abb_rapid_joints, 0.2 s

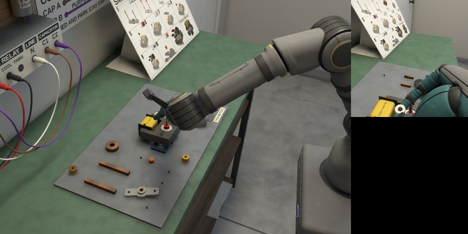R joints -15 28 7 96 118 -69 -9, 560 18 991, 62 -17 -76, -27 -96 0, 3, tips 13 27 104, 13 48 106, 6 37 56. Torso joints 532. Base. Camera 339 749 1608, 18 -75 -63, -96 -26 3
MoveAbsJ [-14.9,27.9,7.4,95.5,118.3,-69.3,-8.6], vmax, fine, tool0;
g_MoveTo 2.7;
Set_thumb [12.5,27.2,104.5];
Set_index [13.3,48.1,105.5];
Set_middle [5.6,36.7,56.3];
Set_torso [531.6];
Set_base [0.0,0.0,0.0];

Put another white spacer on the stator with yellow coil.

MoveAbsJ [-17.0,29.0,7.8,98.8,119.4,-71.5,-2.2], vmax, fine, tool0;
g_MoveTo 0.0;
Set_thumb [13.6,33.7,103.0];
Set_index [14.0,42.5,103.6];
Set_middle [5.5,36.6,56.1];
Set_base [0.2,0.1,0.0];
